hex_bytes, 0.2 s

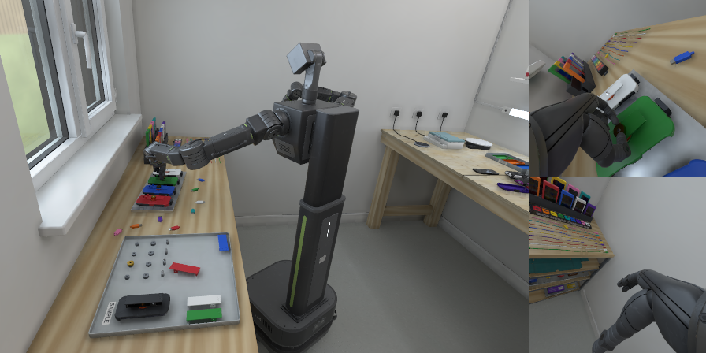R 127 442 1837, 1 100 0, -66 0 75, 81, tips 13 -11 103, 20 90 104, 5 89 105, -8 34 55, -18 33 50. L -447 682 1384, 0 100 0, 14 0 -99, 8, tips 15 -25 90, 15 -52 91, 6 -37 55, -8 -34 50, -18 -34 45. Base. Camera 1525, 3 42 91, 100 -8 0

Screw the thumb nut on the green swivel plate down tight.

800800800800800800018800800800800800800800800800800800800800800800800800800800800800F2880181680F7FC7D380A8007F580A7F87F8806800800800800800800
